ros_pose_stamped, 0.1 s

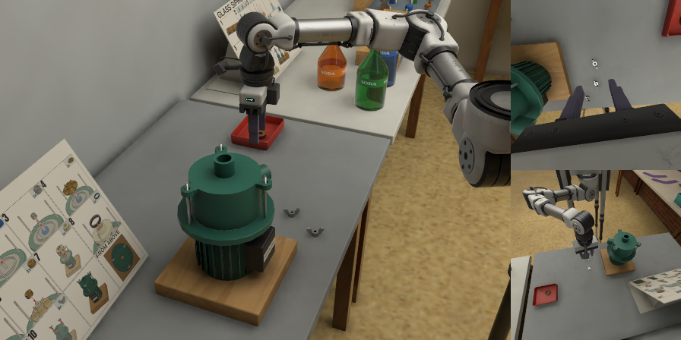R 713 -82 207, 1 -1 -100, 15 -99 1, 46. Base. Camera 296 899 845, 33 -75 -57, -92 -39 -1
pose: {position: {x: 0.7128, y: -0.0820, z: 0.2068}, orientation: {x: 0.997, y: 0.076, z: 0.003, w: 0.006}}
gripper: {position: 0.0458}
base: {forward: 0.0000, left: 0.0000, turn_left: 0.000}

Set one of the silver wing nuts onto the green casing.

pose: {position: {x: 0.7128, y: -0.0820, z: 0.1548}, orientation: {x: 0.992, y: 0.124, z: 0.004, w: 0.006}}
